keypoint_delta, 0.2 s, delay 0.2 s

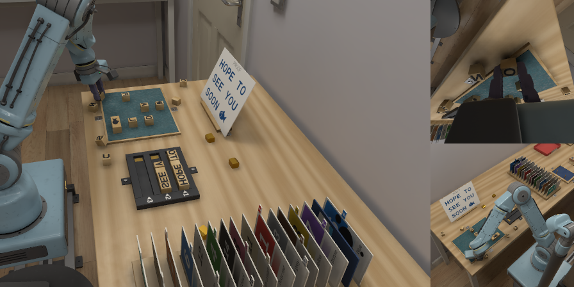R -343 611 1100, 16 99 5, 23 -9 97, 23. Camera 632, 3 58 82, 100 -5 0

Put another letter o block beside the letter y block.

R505469489500500504499501492
